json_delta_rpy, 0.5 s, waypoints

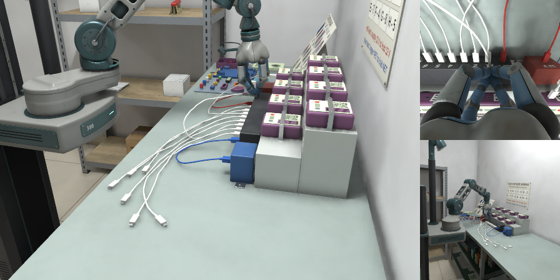R 560 351 903, 13 1 -99, 67 74 10, 2, tips 0 -12 157, 16 0 158, 0 9 157, -10 0 158. Base. Camera 743 -795 1276, -26 86 -44, 96 28 -1

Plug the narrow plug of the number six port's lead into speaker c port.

{"arm": {"position": {"x": 0.7, "y": -0.4, "z": -6.5}, "rotation": {"roll": 0.2, "pitch": -0.3, "yaw": 0.0}, "grip": 0.00, "thumb": {"thumb_x": 0.0, "thumb_y": 4.0, "thumb_z": -2.0}, "index": {"index_x": -8.6, "index_y": 0.0, "index_z": -4.1}, "middle": {"middle_x": 0.0, "middle_y": -6.5, "middle_z": -3.5}, "ring": {"ring_x": 8.5, "ring_y": 0.0, "ring_z": -4.1}}}
